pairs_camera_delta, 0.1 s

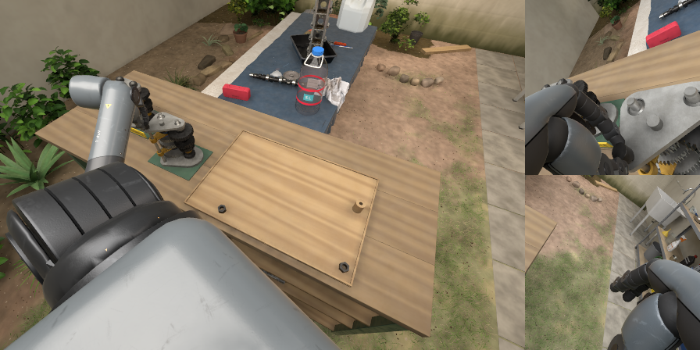R 576 241 306, 0 59 81, 68 -59 43, 96, tips 17 -13 122, 29 106 123, 6 107 125, -18 107 121. L -397 -171 754, 0 57 82, 14 82 -56, 3, tips 16 -32 123, 25 -59 125, 6 -45 63, -14 -43 56. Base. Head 43 54. Camera 721, 0 -59 -81

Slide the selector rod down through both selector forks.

R: position x=+0 y=+0 z=+0 thumb thumb_x=+0 thumb_y=+0 thumb_z=+0 | L: position x=+0 y=+2 z=+3 grip=-3 thumb thumb_x=+8 thumb_y=-27 thumb_z=-10 index index_x=-2 index_y=+26 index_z=-13 middle middle_x=+0 middle_y=+0 middle_z=+0 ring ring_x=+0 ring_y=+1 ring_z=+1 | base forward=+0 left=+0 turn_left=+0.0
